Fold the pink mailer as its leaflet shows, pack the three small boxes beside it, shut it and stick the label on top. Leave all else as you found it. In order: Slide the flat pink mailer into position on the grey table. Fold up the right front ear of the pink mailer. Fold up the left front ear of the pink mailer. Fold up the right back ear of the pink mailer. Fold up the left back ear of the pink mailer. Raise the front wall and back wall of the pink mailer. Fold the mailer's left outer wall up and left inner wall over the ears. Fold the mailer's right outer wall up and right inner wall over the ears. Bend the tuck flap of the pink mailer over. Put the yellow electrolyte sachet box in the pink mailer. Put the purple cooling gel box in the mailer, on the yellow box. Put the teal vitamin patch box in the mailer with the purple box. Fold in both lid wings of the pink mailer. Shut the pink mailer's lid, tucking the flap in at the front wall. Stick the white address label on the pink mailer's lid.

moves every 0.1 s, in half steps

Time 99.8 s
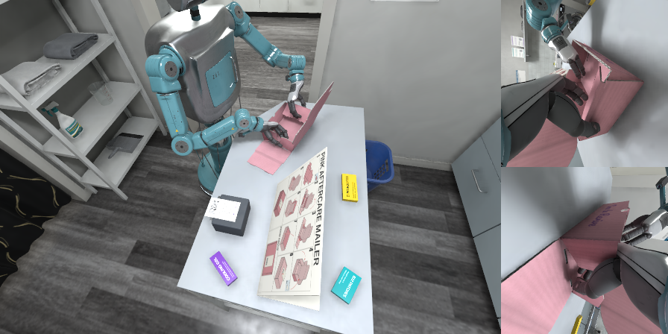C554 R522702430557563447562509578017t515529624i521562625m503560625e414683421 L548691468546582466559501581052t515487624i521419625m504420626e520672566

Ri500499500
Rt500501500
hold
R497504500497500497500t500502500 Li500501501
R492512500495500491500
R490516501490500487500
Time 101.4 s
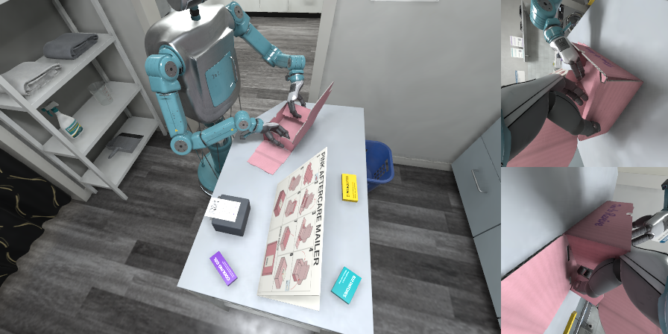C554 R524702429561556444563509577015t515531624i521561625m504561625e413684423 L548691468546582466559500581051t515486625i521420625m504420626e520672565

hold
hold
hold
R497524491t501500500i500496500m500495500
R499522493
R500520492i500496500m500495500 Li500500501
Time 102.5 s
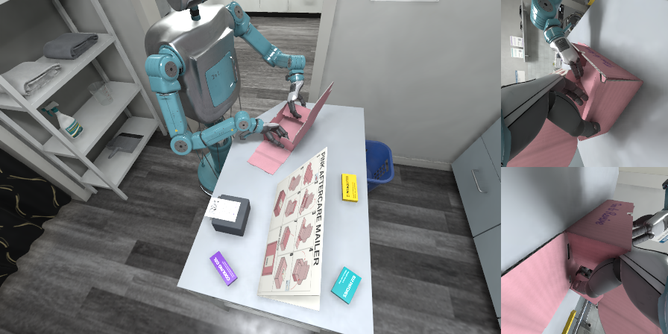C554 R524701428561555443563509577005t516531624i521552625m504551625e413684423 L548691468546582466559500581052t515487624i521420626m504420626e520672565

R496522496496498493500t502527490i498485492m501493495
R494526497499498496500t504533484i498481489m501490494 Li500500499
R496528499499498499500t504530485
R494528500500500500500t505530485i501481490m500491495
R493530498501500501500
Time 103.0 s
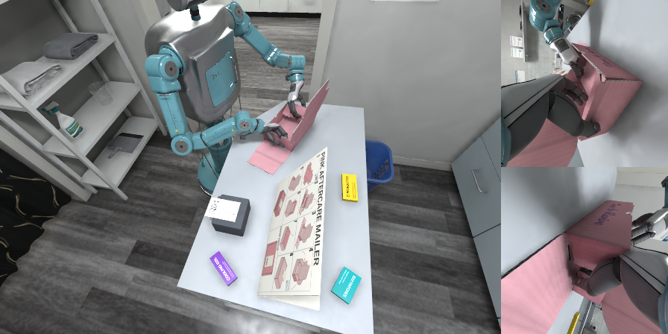C554 R524703428559560445563509577000t515538622i521550624m504548623e414683422 L548691468546582466559500581052t515487624i521420625m504420626e520672565

R493530501501498501500
hold
hold
L506512497501500501500
L511524495503500506500i501500500
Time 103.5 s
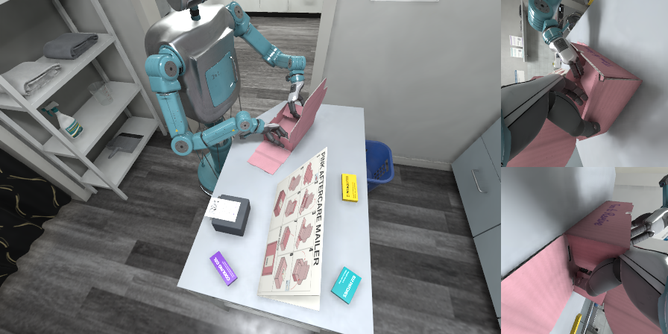C554 R524703428558561446563509578000t515537623i521550624m502548623e414683421 L549693468545583467559500581051t515487624i521420625m504420626e520672565

L516530493504500507500
L516528493504502504500
L510518496
Lt499500500
Lt500501500
Li499501501
Lt500497500m500503499
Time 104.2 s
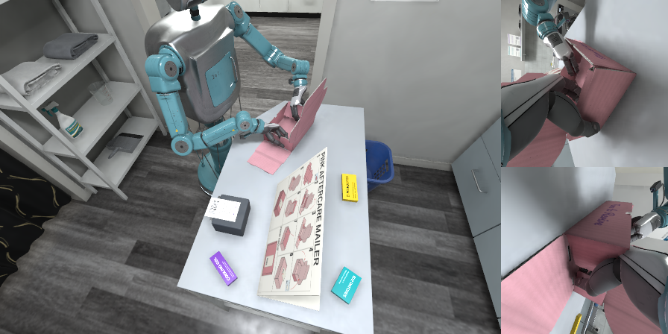C554 R524703428558561446563509578000t515537623i521550624m502548623e414683421 L551697467543584468560500580052t515486624i521419625m504420626e521672563

L503506500501498501500t500495500i499500500m500506499
L504510501m500505500
L504512501501500501500t500496500m500505500
L504510501501500501500t500496500m500499500
L503510503m500499500
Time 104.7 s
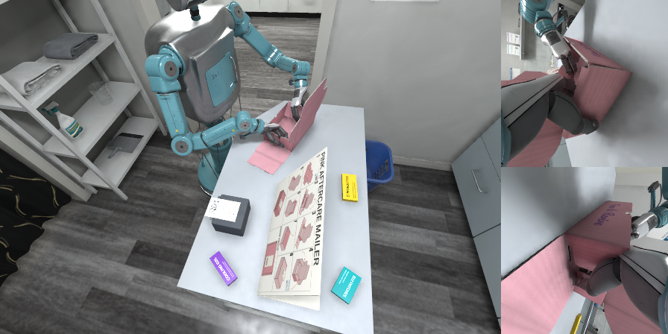C554 R524703428558561446563509578000t515537623i521550624m502548623e414683421 L552699468542585469559500581043t515480624i521419625m504425625e521672564

L503510503501500501500t500497500
L504508501503500503500t500497500
L504506501t500497500
L503506500t500497500
L501508501t500497500
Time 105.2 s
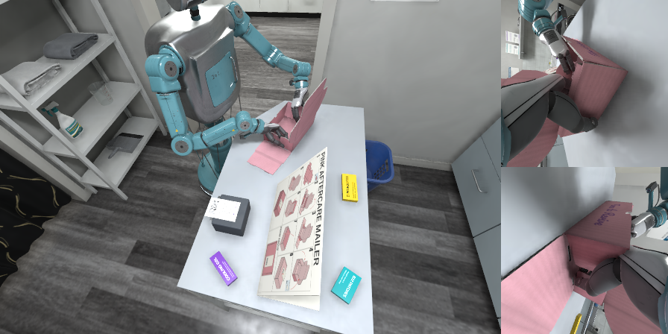C554 R524703428558561446563509578000t515537623i521550624m502548623e414683421 L552701468541586470559500581040t515477624i521419625m504424625e521672564

L503506503t500497500
L504502504t500497500
Lt500497500
L504498501499500499500t500497500m500501500
L506498503t500497500m500501500
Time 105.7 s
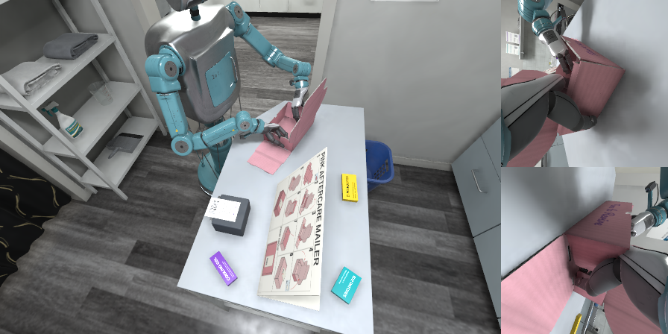C554 R524703428558561446563509578000t515537623i521550624m502548623e414683421 L553701469541586469559500581037t516472624i521418625m504423626e521672565

L504498504
L504498504499500499500t500497500
L504498504
L503498503499500496500t499497500
L503498503496498493500
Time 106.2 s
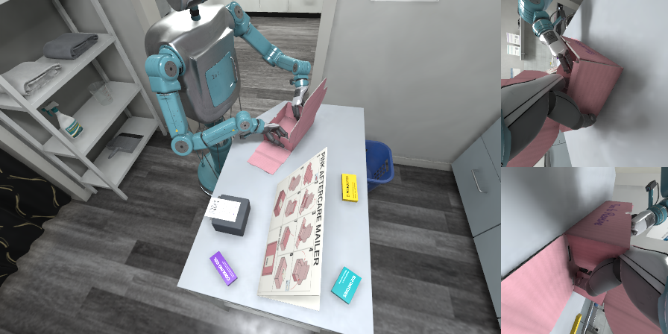C554 R524703428558561446563509578000t515537623i521550624m502548623e414683421 L553700470544584468559500581033t515468624i521418625m504422626e520672566

L501500501495498491500
L501500501495500491500t500498500
Lt500497500
L503500500499500499500
Lt500497500
hold
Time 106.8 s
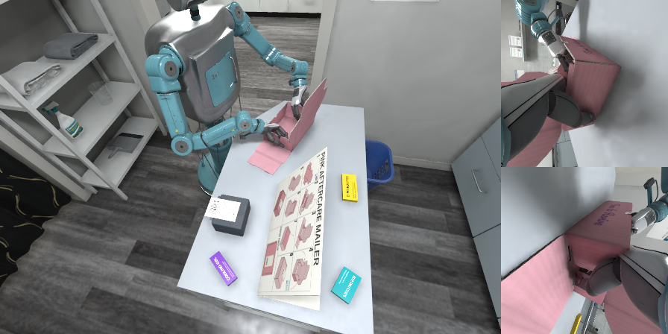C554 R524703428558561446563509578000t515537623i521550624m502548623e414683421 L554700471548581465559500581029t515465624i521418625m504422626e519673568

Lt500497500
L500502497t500496498i500505500m500503499
L497502494t502482493i500514499m501508498
L496502493t504470485i500523496m501513496
L493502493t504468483i500522496m500512497
L492500491499500501500t505467483i499516496m500510498
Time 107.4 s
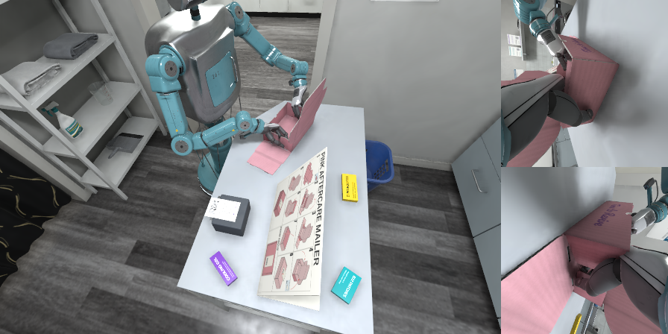C554 R524703428558561446563509578000t515537623i521549624m503547622e414683421 L554700471548581466558499582007t515457621i521435623m505434622e519673568

Lm500506499
L492498491497502500500t505472485
L490498493t505472485
L490498493m500505498
L493498493
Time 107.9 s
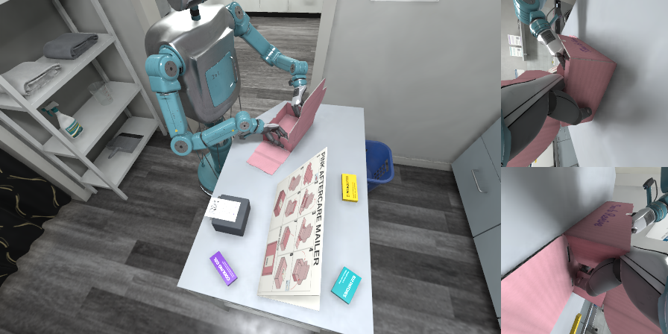C554 R524703428558561446562509578000t516537623i521549624m503547622e414683421 L554700471549580466558500582003t515454622i520436623m504435623e518673569

L493498493499500501500i500509497m500506498
hold
Lt505474485
Lm500507497
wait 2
L492506491499502493500t504480490i500506499m500505498
L490514493499504484500t503483492i500504499m500504498
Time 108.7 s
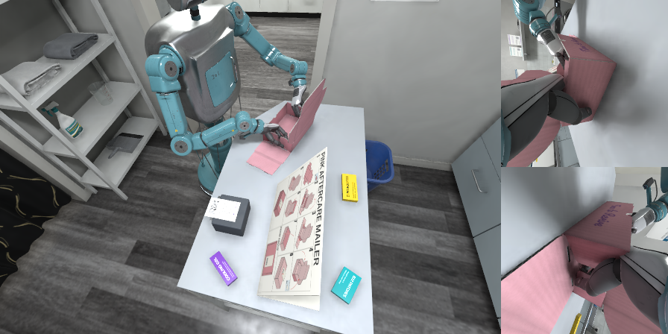C554 R524703428558561446562509578000t516537623i521549624m503547622e414683421 L554700471551579465558498582004t515454622i521435624m504435623e518674569

L489518491499504482500t503486493i500502499
L490522490500502483500t503487495i500501500m500503499
L490528490500502483500t503488495i500499500m501502499
L490532490502504484500t503486494i500501500m500499501
R497526500 L492532491502504490500t502485494
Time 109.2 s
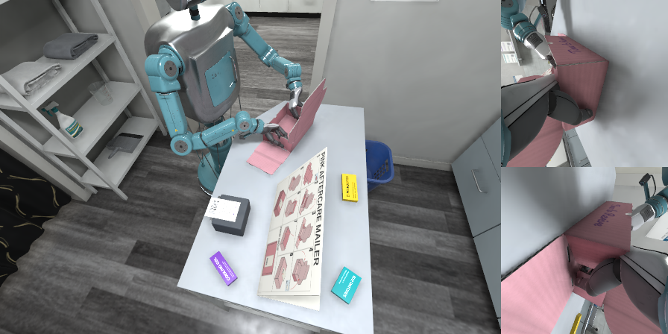C554 R523703428558561446563509578000t515537623i521549624m503547623e414683421 L554701471562570465557489581007t515458623i521435624m504436622e515675571

Lt503485494
hold
hold
Li500499500
Lt503485494
L494528494497504494500t503483493i500501500
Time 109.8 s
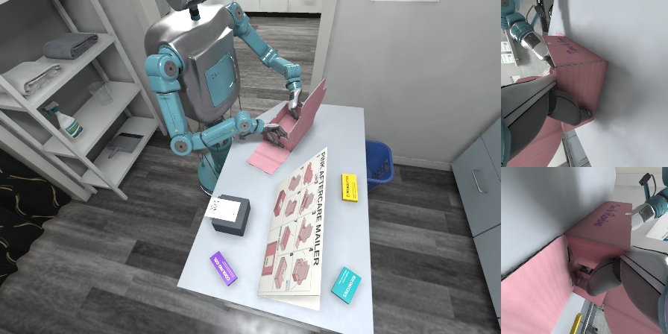C554 R523703428558561446563509578000t515537623i521549624m503547623e414683421 L554702470563570466557488581009t514459623i521435623m504435623e515676570

L496530496500504492500t503482492
L496530496502504490500i500502499m500501500
L496532496503506489500
L496532496503506489500t504482492
hold
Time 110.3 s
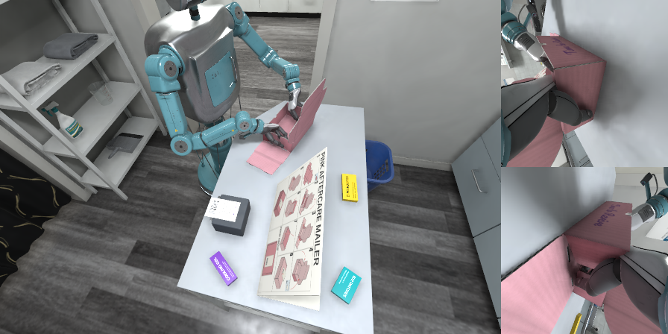C554 R523703428558561446563509578000t515537623i521549624m503547623e414683421 L554702471566568469557481580007t514458623i521435623m504436623e515676569

hold
Li500502500
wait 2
Rt502516494i499490495m502496498
R497524500t500499500i500499500m500499500
R499522499494500494500i500501500m500501500
R499520499493500493500t500499500i500502500m499502500
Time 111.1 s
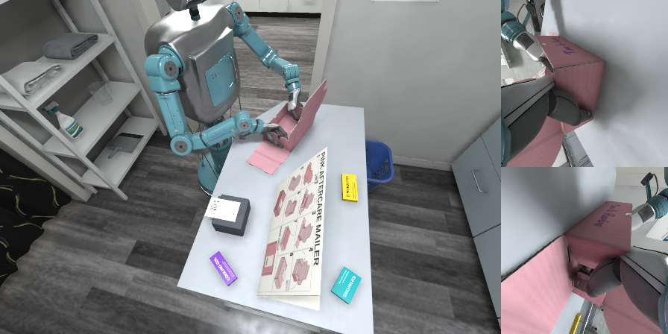C554 R523703428558560446563509577000t515534623i521550624m503548623e414683421 L554702470566568469556481580007t514458623i520436623m504436623e515676569

R500516497493498490500t500500499i500503500m499503500
R501514496490498487500t500499500i500503500m499503500
R501514496t500498500i500504500m499503500
Rt500498500i500502500
hold
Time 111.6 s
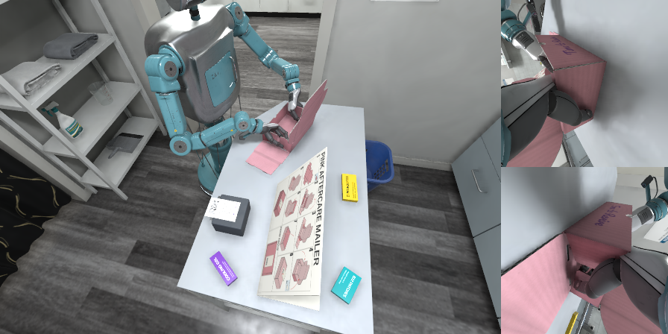C554 R523702428561557445562509578006t515532623i521555624m501552623e413683421 L554702470566568469557481580007t513458623i520435623m504436623e515676568

Rt501499499
hold
Lt504481491i500503499
L497532500496504493500t504479491i500504499
L500536500495504491500t505477490i500507498m500503499
Rt500501500 L500536500495506491500
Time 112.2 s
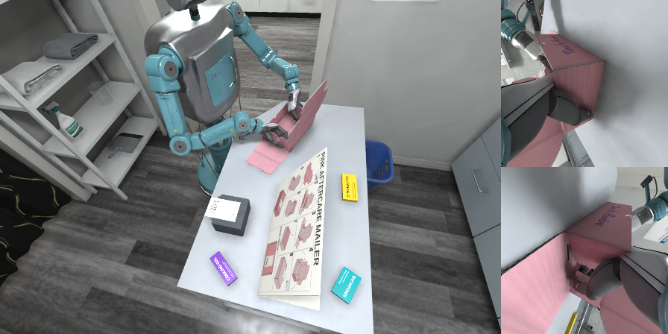C554 R523702428561557445562509578007t516531622i521554624m501552623e412683421 L554702470567567469556481581007t514457623i521435623m504436623e515676569

L501536501495506491500
L501538501t504477490
Rt500502500 L500540503
R504518496 L500540503495506491500
Rt500503500
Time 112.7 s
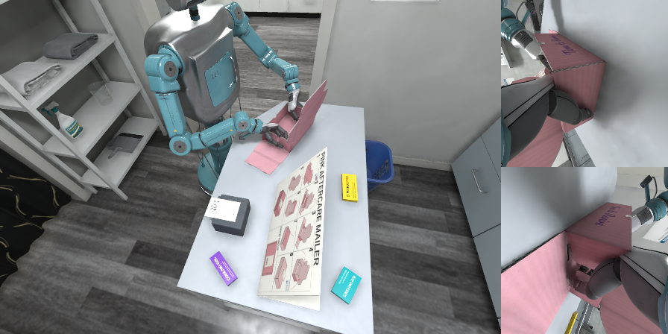C554 R523702428561557445562509578006t516532622i521554624m501552623e412683422 L554702470568567469556481581006t514457623i521436623m504437623e515676569

hold
Rt500503499
hold
hold
hold
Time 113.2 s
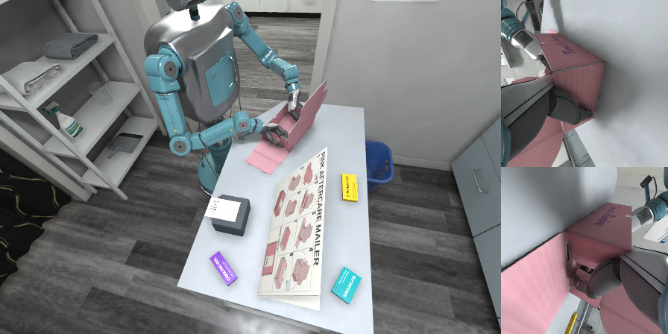C554 R523702428561557445562509578004t516534622i521554624m501552623e412683422 L554702470568567469556481581006t513457623i521436623m504437623e515676569

hold
R506510494490500487500
R507504493485500481500
R507506493488500484500
hold
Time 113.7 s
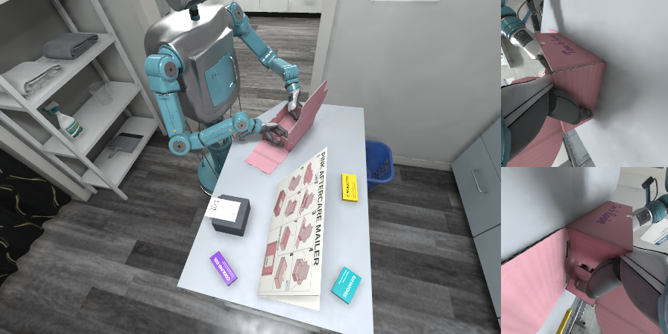C554 R524700428564551442563509577003t516535621i521554624m501552623e411684423 L554702470568567469556481581006t513457623i521436623m504437623e515676569

hold
hold
Rt499495503i500500502m503498503
hold
Ri500498501m502498502
